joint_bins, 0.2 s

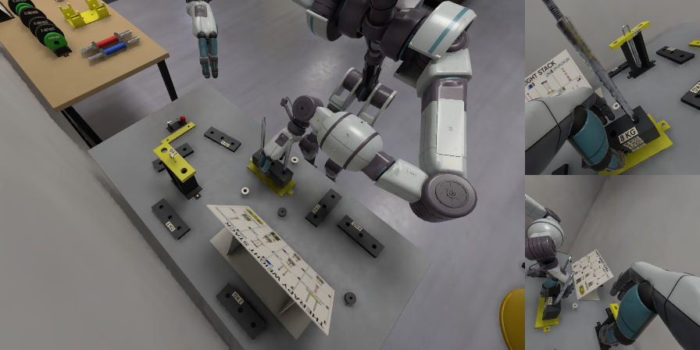R joints 149 83 -106 123 113 -47 -14, 602 -272 389, 20 24 -95, 59 75 31, 66, tips 21 14 153, 29 101 155, 6 101 155. L joints 102 36 -90 131 36 -93 93, 579 -2 100, 1 -1 -100, -100 1 -1, 68, tips 21 -13 153, 30 -102 154, 6 -102 154. Torso joints 434. Base. Camera 985 303 881, -38 -33 -87, -70 72 3

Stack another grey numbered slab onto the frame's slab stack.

128 128 128 128 128 128 128 142 128 128 128 128 128 128 128 128 128 129 127 130 128 131 126 127 143 128 128 128 128 129 128 128 129 128 128 128 128 128
